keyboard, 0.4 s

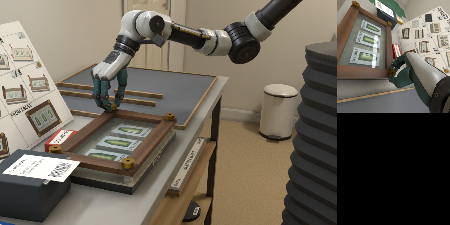R -137 364 1014, 1 100 0, -68 1 -73, 16, tips 15 32 124, 24 63 125, 6 63 125, -9 40 60, -21 40 54. Base. Camera 434, 1 35 94, 100 -3 0

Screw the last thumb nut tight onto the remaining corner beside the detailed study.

> a1 e45 x15 thumb -1 -5 2 index 0 3 1 middle 0 3 1 ring -1 1 -2 little 0 1 -1
